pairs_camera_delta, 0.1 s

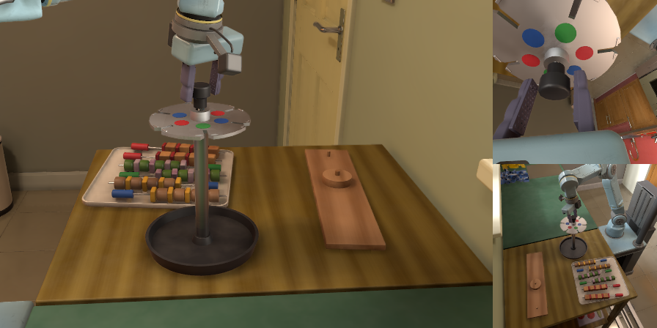R -84 -106 780, -17 83 54, -69 29 -66, 45. Base. Camera 510, 2 -91 -42

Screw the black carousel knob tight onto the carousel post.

position x=+4 y=+1 z=-3 rotation rx=-4.7 ry=-10.9 rz=-12.3 | base forward=+0 left=+0 turn_left=+0.0
